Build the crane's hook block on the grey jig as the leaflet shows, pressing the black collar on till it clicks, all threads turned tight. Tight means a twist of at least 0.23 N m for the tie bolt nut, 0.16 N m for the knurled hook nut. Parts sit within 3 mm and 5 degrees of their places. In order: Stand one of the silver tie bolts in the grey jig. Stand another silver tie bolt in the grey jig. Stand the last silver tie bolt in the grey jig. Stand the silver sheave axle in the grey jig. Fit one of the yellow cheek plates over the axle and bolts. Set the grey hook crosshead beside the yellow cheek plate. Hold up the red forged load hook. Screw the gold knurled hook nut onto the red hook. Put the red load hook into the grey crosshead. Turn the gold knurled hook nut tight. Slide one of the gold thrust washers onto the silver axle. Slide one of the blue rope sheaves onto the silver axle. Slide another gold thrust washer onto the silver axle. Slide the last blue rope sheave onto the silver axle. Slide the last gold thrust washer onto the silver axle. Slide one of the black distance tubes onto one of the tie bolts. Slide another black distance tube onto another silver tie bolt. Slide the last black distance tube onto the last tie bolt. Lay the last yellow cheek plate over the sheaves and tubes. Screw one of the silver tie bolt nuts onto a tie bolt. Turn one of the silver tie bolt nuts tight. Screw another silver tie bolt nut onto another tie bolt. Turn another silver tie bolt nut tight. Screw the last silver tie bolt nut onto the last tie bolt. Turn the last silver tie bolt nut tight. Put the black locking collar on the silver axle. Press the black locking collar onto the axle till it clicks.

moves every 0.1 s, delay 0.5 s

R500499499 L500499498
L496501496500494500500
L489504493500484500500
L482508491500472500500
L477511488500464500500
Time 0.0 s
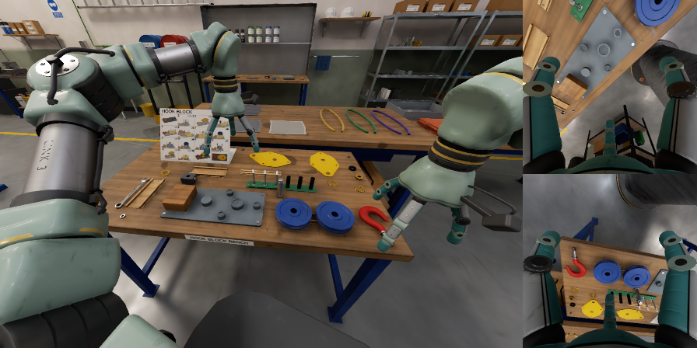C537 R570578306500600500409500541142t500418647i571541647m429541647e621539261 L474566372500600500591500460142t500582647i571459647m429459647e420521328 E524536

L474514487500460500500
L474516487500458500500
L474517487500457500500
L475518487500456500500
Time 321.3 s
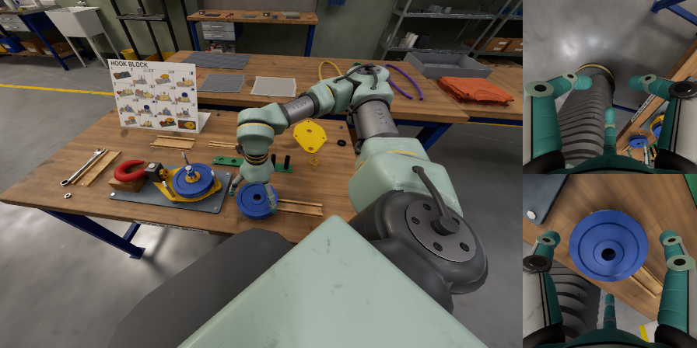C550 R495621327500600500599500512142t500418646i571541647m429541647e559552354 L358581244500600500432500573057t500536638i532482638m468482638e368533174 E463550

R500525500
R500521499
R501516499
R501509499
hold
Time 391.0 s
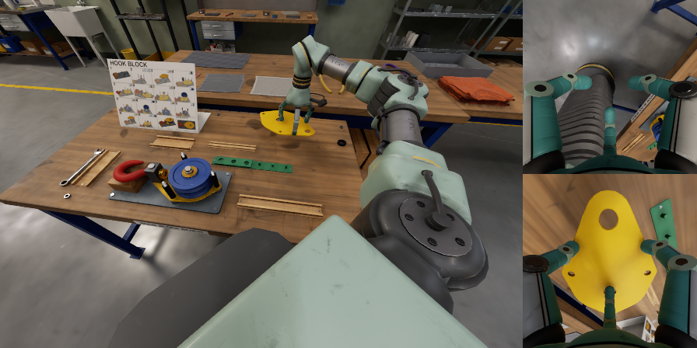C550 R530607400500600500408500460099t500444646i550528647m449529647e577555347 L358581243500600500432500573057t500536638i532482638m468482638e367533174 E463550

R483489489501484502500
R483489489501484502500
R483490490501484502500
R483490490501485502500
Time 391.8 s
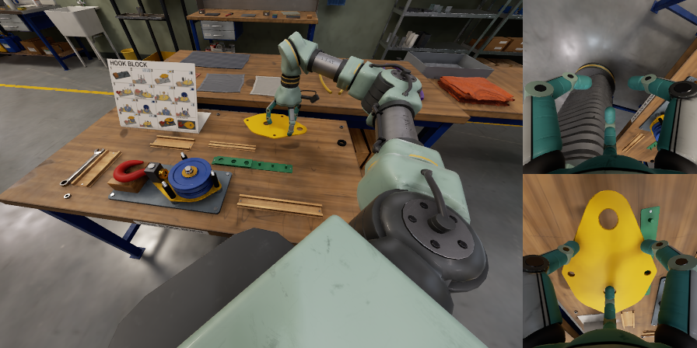C550 R520604394500600500428500431099t500444646i550528647m449529647e573553348 L358581243500600500432500573057t500536638i532482638m468482638e367533174 E463550

R483491490500484502500
R483491490500484502500
R483491489500484502500
R483491489500484502500
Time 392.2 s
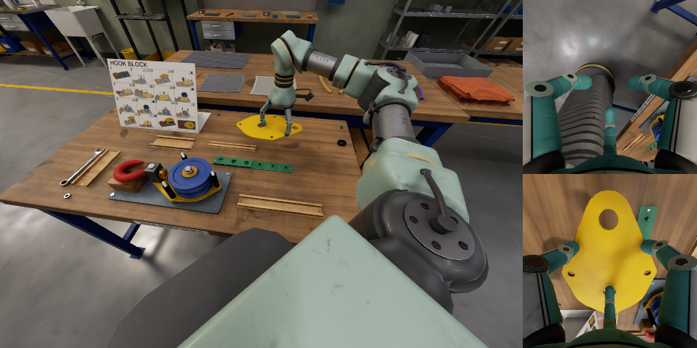C550 R514603392500600500441500419099t500444646i550528647m449529647e571552349 L358581243500600500432500573057t500536638i532482638m468482638e367533174 E463550

R484491489500484502500
R484491490500484502500
R483491490500484502500
R483492490500485502500
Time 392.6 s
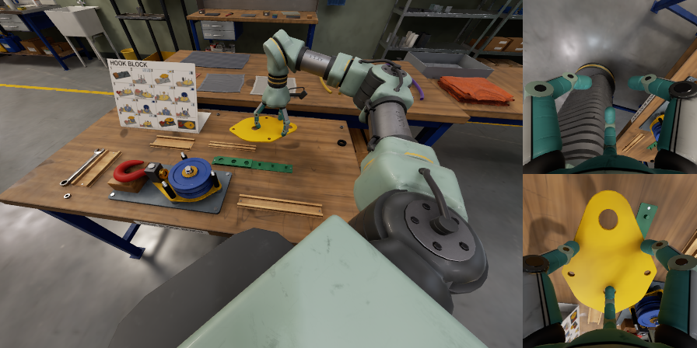C550 R509602389500600500456500410099t500444646i550528647m449529647e568551350 L358581243500600500432500573057t500536638i532482638m468482638e367533174 E463550

R483492490500485502500
R483492490500484502500
R483492490500484502500
R483492490500484502500
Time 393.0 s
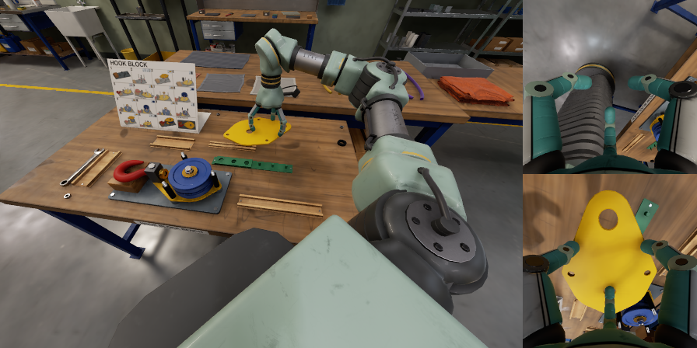C550 R504601387500600500472500404099t500444646i550528647m449529647e565550351 L358581243500600500432500573057t500536638i532482638m468482638e367533174 E463550

R483492490499484502500
R484492490499484502500
R484492490499484502500
R484492489499485502500
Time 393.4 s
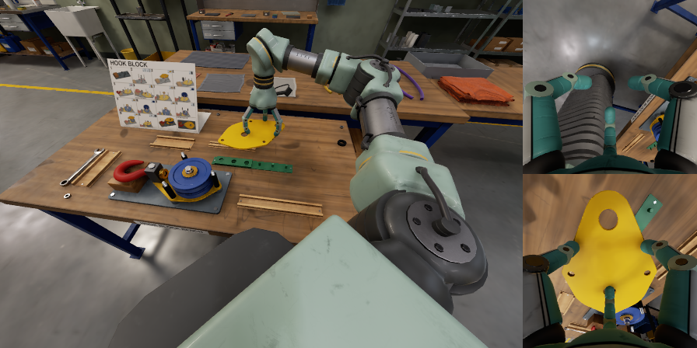C550 R498600384500600500489500401099t500444646i550528647m449529647e562549352 L358581243500600500432500573057t500536638i532482638m468482638e368533174 E463550

R483492489499485502500
R483493489499485502500
R483493490499484502500
R484493490499484502500
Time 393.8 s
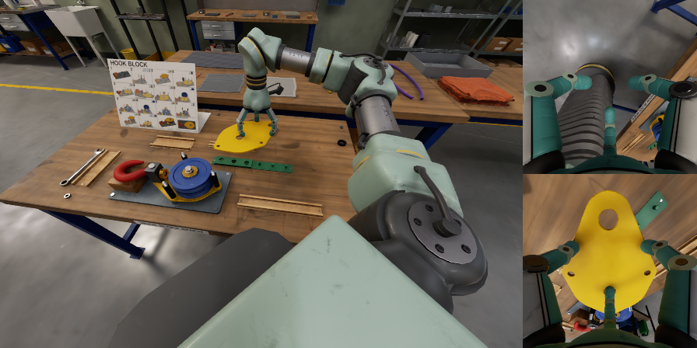C550 R493599382500600500507500400099t500444646i550528647m449529647e558548353 L358581243500600500432500573057t500536638i532482638m468482638e368533174 E463550

R484493490499484502500
R484493490499484501500
R484493490499484501500
R484493490499484501500
